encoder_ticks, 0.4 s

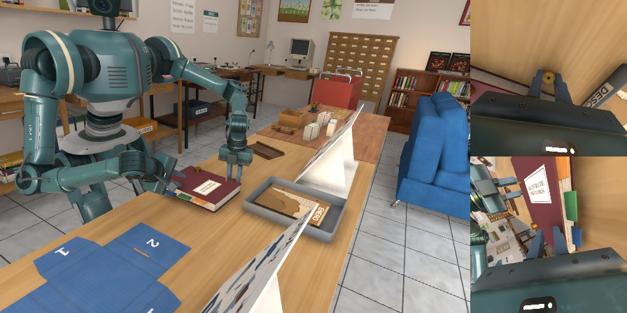R joints 6 20 -15 111 -107 85 29, 373 -58 58, 1 83 -56, 0 -56 -83, 19. L joints 67 31 -86 90 -110 83 162, 469 125 14, 0 0 -100, 98 21 0, 23. Torso joints 398. Base. Camera 896 -668 493, -44 81 -40, 86 50 8
2121,2273,1881,3311,829,3011,2379,19,2811,2402,1074,3077,800,2990,3890,23,398,0,0,2048

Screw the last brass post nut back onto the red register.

2121,2274,1878,3308,824,3011,2378,20,2826,2406,1084,3091,813,3009,3889,17,398,0,0,2048
